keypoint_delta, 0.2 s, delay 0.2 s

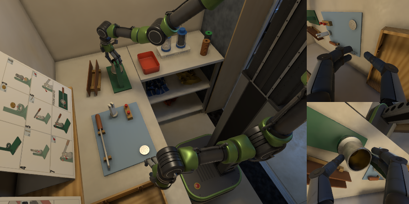R -271 821 955, 30 93 -24, 73 -38 -57, 64, tips 0 -41 145, 12 40 147, -12 40 147. L -29 795 248, -37 80 46, 22 56 -80, 28, tips 0 23 145, 12 -22 147, -12 -22 147. Base. Camera 993, -2 80 60, 100 2 0

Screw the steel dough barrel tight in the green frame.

R502500502504498495490503499t500500501i500493500m500493500 L500500500501502496499497504t500500500i500500500m500500500
